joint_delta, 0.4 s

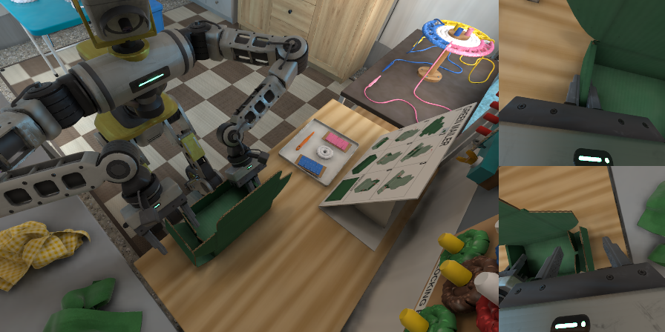R joints 108 56 -96 123 -103 78 -108, 456 -196 147, 49 4 -87, -4 -100 -6, 75. L joints 99 25 -115 116 47 -71 103, 474 60 21, 62 -2 -78, -4 -100 0, 9. Torso joints 269. Base. Camera 676 -243 687, -36 44 -82, 72 69 6

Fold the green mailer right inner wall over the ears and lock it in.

R504610508434628463325500 L484490488495464494527498 B500500500
